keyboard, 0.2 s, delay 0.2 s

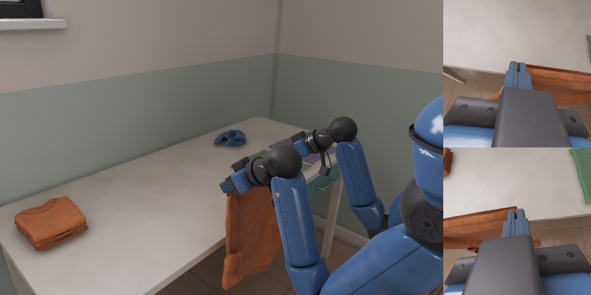R 190 439 926, -65 61 45, 63 10 77, 3. L 22 437 746, -52 62 59, 70 -10 71, 3. Base. Camera 1484, 1 40 92, 100 -2 0

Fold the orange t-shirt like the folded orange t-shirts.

R> d4 f3 w9 k1 x3 L> d4 f1 w9 k1 x3 B 9 -23 0.0
